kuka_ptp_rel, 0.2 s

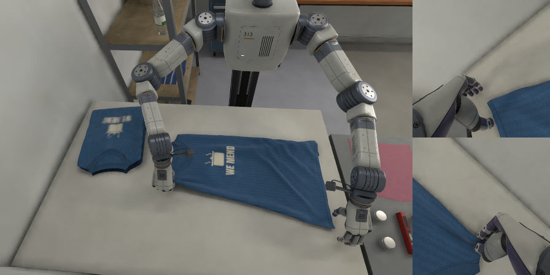R joints 69 46 -73 71 65 -65 26, 669 -328 834, -21 0 -98, 98 1 -21, 0, tips 15 32 124, 21 47 124, 5 46 125, -12 47 122, -28 49 109. L joints 72 27 -67 42 59 -51 16, 788 300 838, 0 1 -100, -100 0 0, 68, tips 15 -5 124, 21 -88 125, 4 -88 125, -12 -89 121, -28 -90 109. Torso joints 649. Base. Camera 950 -146 1641, -54 -6 -84, -8 100 -2

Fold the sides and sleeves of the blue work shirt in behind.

L: PTP_REL {A1 0.86, A2 0.04, A3 0.64, A4 -0.36, A5 0.68, A6 -0.82, A7 -1.21}
L: GRIP(67.7)
